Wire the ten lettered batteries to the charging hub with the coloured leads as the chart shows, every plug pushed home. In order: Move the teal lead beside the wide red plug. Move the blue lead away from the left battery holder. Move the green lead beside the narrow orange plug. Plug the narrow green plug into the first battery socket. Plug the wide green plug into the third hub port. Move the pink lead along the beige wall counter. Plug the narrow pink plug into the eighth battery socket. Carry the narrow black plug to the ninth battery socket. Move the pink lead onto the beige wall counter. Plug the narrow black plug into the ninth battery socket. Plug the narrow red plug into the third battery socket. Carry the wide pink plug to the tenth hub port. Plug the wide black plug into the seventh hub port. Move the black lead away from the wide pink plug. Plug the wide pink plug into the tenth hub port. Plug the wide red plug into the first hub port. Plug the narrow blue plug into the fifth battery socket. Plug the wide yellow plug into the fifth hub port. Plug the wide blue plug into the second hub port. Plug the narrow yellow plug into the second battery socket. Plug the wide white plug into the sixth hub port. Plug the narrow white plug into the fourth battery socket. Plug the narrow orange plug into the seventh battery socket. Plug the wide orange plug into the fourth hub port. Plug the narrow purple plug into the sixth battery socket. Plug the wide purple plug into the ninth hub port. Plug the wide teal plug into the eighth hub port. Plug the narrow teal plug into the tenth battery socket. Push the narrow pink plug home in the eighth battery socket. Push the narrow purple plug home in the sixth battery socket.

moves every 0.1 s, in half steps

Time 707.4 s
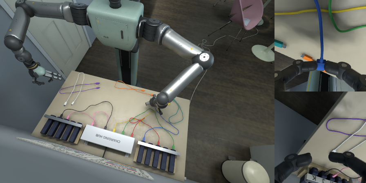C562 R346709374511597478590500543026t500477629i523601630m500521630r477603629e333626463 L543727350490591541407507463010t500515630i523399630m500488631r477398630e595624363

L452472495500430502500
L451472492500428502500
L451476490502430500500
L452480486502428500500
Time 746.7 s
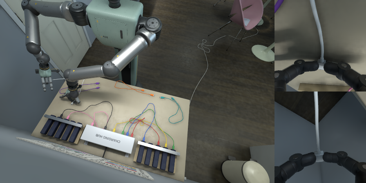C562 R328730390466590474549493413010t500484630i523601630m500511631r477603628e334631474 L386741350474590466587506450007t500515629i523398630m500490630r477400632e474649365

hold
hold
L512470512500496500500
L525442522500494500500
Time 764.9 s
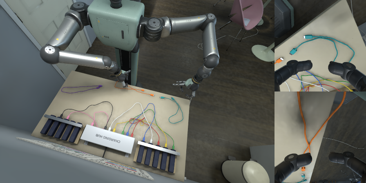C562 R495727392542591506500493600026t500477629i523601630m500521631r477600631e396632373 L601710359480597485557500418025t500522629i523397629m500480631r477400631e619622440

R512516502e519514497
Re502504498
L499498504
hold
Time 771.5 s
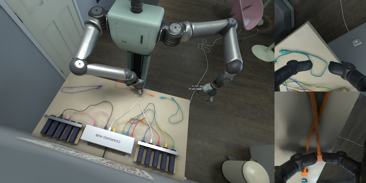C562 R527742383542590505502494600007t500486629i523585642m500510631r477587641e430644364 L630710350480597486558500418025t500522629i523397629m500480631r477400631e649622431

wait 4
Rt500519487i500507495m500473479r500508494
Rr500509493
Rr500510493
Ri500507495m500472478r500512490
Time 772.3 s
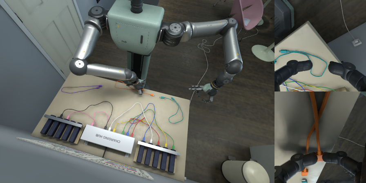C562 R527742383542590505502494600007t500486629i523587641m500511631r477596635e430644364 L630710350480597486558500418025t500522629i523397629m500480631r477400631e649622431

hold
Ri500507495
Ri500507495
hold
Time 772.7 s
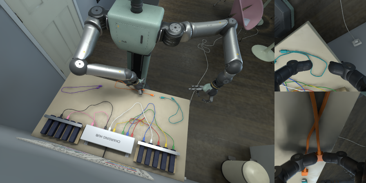C562 R527742383542590505502494600007t500486629i523592638m500511631r477603628e430644364 L630710350480597486558500418025t500522629i523397629m500480631r477400631e649622431

hold
R483496503
R469492507
R460478508e465476505
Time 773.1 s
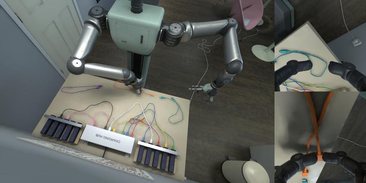C562 R523741383542590505502494600007t500486630i523595636m500511631r477603628e426643365 L630710350480597486558500418025t500522629i523397629m500480631r477400631e649622431

R463464506e467464503
R475454506e478458501
R491450505
R500456502
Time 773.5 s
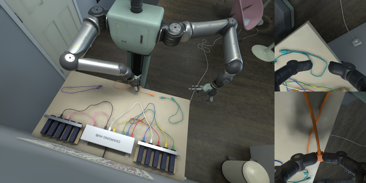C562 R519731384542590505502494600007t500486630i523595636m500511631r477603628e421635365 L630710350480597486558500418025t500522629i523397629m500480631r477400631e649621431

R500470502
R498484502
hold
hold
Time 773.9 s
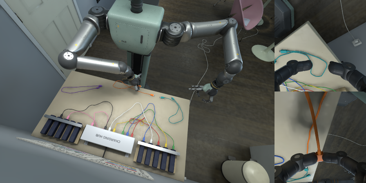C562 R519728384542590505502494600007t500486630i523595636m500511631r477603628e421632365 L630710350480597486558500418025t500522629i523397629m500480631r477400631e649621431

hold
R497510481500520498500
R490518460500538498500
R467504454500546500500
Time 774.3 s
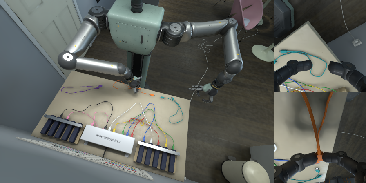C562 R517730378543590497520493598007t500486630i523595636m500511631r477603628e419635366 L630710350480597486558500418025t500522629i523397629m500480631r477400631e649621431

R444484455500548500500
R432474457498548500500
R428472458498548500500e441470525
R424472458500548500500e443466528
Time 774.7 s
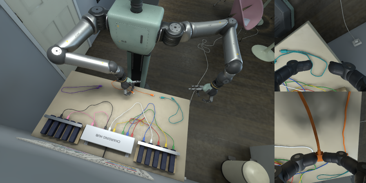C562 R502725367539590482555494584007t500486630i523595636m500511631r477603628e406631372 L630710350480597486558500418025t500522629i523397629m500480631r477400631e649621431

R420474457500548500500
R415478461498544500500
R408480464500540500500
R404484465500538500500
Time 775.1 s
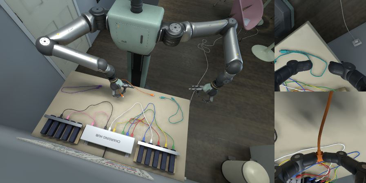C562 R482721358531590470579493561007t500486630i523595636m500511631r477603628e392626382 L630710350480597486558500418025t500522629i523397629m500480631r477400631e649622431

R406488469500536500500e443484552
R401488471500536500500e447480557
R404488469500532500500
R402492469500532500500
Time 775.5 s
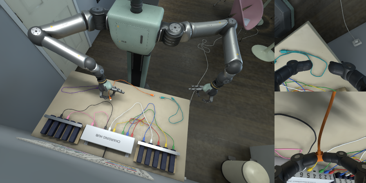C562 R461718351523590463592493539007t500486630i523595636m500511631r477603628e380622395 L630710350480597486558500418025t500522629i523397629m500480631r477400631e649622431

R402492469498530502500
R402496469500528502500
R402496467500526500500e472492550
R407498463500524500500
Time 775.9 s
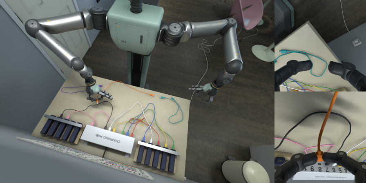C562 R439718344514590460598493519007t500486630i523595636m500511631r477603628e372622408 L630710350480597486558500418025t500522629i523397629m500480631r477400631e649622431

R410500464500522500500
R412502466500520502500
R414504466498518502500
R414504465498518500500
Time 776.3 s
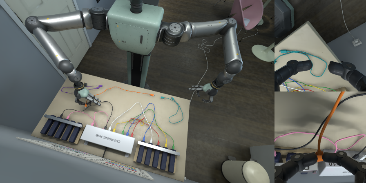C562 R420719335508590458600494504007t500486630i523595636m500511631r477603628e368622416 L630710350480597486558500418025t500522629i523397629m500480631r477400631e649622431

R418504465500518500500
R440512467500514502500e504500490
R459526463498514502500
R466546456497522504500
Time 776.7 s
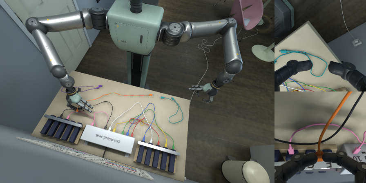C562 R407723327502590457599494492007t500486630i523595636m500511631r477603628e368624416 L630710350480597486558500418025t500522629i523397629m500480631r477400631e649622431

R465562454497530504500
R477556464497522504500
R489542482498512502500
R496520497 L499498504
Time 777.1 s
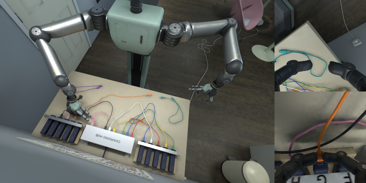C562 R403735320494590457597496478007t500486630i523595636m500511631r477603628e372630407 L630710349480597486558500418025t500522629i523397629m500480631r477400631e649622431

hold
hold
hold
R499498494500502500500
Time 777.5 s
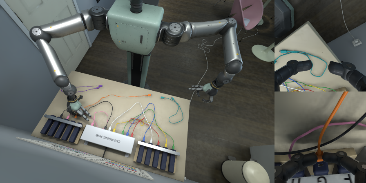C562 R403735320494590456597496478007t500486630i523595636m500511631r477603628e372630407 L630710350480597486558500418025t500522629i523397629m500480631r477400631e649622431

R496496485502502500500
R496496485
R496498487e511492483
R495498491e508492487
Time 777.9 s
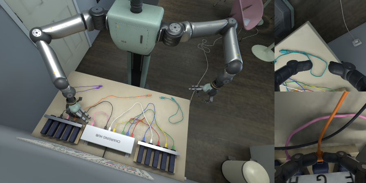C562 R402735317493590457597496477007t500486630i523595636m500511631r477603628e374629404 L630710350480597486558500418025t500522629i523397629m500480631r477400631e649622431

R497498491e505500491
R499500496
R501498496
R498498498
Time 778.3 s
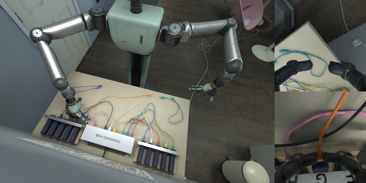C562 R402735316493590457597496477007t500486630i523595636m500511631r477603628e374629403 L630710350480597486558500418025t500522629i523397629m500480631r477400631e649622431

R494498497
R493498493500496500500
R494496489500494500500
R495496483
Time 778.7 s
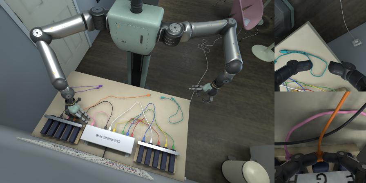C562 R402735316495590458598497480007t500487629i523595636m500511631r477603628e375629403 L630710350480597486558500418025t500522629i523397629m500480631r477400631e649622431

R493496479
R493496479498500500500
hold
hold
hold
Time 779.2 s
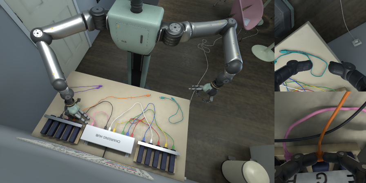C562 R401735315495591458598497480007t500487629i523595636m500511631r477603628e375629402 L630710350480597486558500418025t500522629i523397629m500480631r477400631e649622431

R496496487
R497496491
hold
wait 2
R499496494t500510494i500503497m500484490
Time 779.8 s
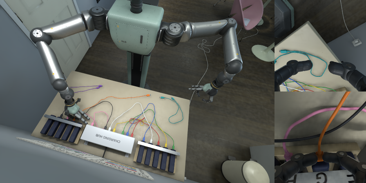C562 R401735315495590458598497480007t500487629i523595636m500511631r477603628e375629402 L630710350480597486558500418025t500522629i523397629m500480631r477400631e649622431

R498496498t500500499i500501500m500499500
Rt500499500m500500501
R498494498m500501500
R498484500t500499500m500501500
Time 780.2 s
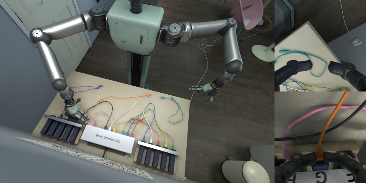C562 R401734314495590457598496480009t500485629i523595636m500512632r477603628e375629402 L630710350480597486558500418025t500522629i523397629m500480631r477400631e649622431

R499470504t500498500m500501499
R501452506t500495500m500505500
R504444511t500492500i500503498m500508500
R512444514t500494500i500505496m500508500r500499501
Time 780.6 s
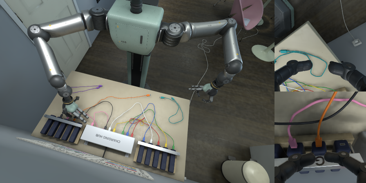C562 R402725315495590457598496480016t500482629i523596635m500515631r477603628e373625405 L630710350480597486558500418025t500522629i523397629m500480631r477400631e649622431

R528452516500498500500i500506495e500474502
R560474528500486500500e502480498
R593494541500474500500i500504496e505492491
R604504546502464500500
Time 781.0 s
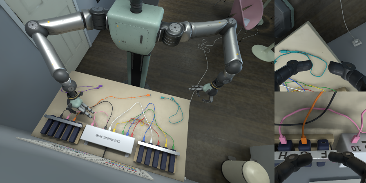C562 R415719320499590457599496490025t500478629i523599632m500521631r477603629e373621405 L630710350480597486558500418025t500522629i523397629m500480631r477400631e649622431

R608504547500456498500
R608506547500450498500i500503498
R606504549500446500500
R606502547500442498500i500504496e516500474
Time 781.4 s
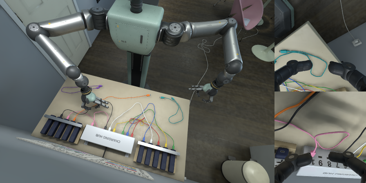C562 R439720330515590459596496527025t500478629i523601631m500521631r477603629e375623402 L630710350480597486558500418025t500522629i523397629m500480631r477400631e649622431

R606502547502440498500i500502498e524494465
R608500547502438498500e528496460
R608500547500434498500e533500457
R606500545500434498500
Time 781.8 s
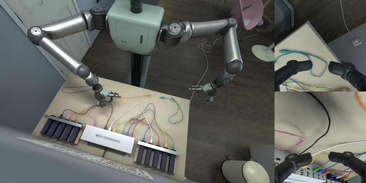C562 R464720340532590472573495568025t500478629i523603629m500521631r477603629e381622394 L630710350480597486558500418025t500522629i523397629m500480631r477400631e649622431

R604500546502436500500
R606500547502436500500
R604502544502438500500e575498435
R606504545500442500500e583500436
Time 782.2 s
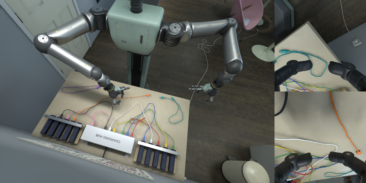C562 R488721350541591491532494595025t500478629i523603629m500521631r477603629e394622380 L630710350480597486558500418025t500522629i523397629m500480631r477400631e649621431

R606506545500444498500e592502439
R606510547502446498500
R603512542500452500500
R606520545500456500500
